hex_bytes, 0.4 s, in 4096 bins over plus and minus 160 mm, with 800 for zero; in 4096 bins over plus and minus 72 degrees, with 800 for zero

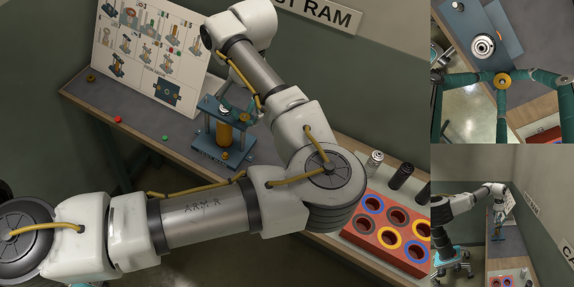R 71 767 609, 0 100 0, 100 0 -3, 25, tips 0 -19 197, 16 10 197, -17 8 197. Base. Camera 938, 0 82 57, 100 0 0

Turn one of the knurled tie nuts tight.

80B8047FB8008042B8C4B8007F98128498228137C783281F800800800
